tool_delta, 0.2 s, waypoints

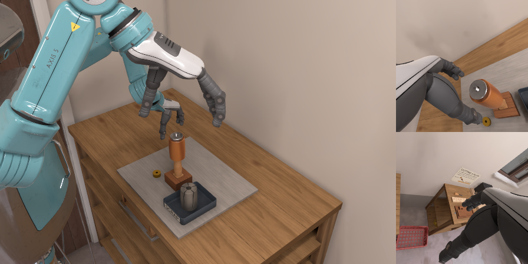R -30 331 516, 0 100 0, 99 0 -12, 96, tips 15 -12 123, 21 106 124, 4 106 125. L -96 749 1070, 0 100 0, -52 0 -85, 86, tips 15 3 125, 24 -97 125, 6 -100 125. Base. Camera 1005, 0 58 81, 100 1 0

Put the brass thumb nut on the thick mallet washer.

R501500500 L465502520501500496480t500488500i500512500m500512500
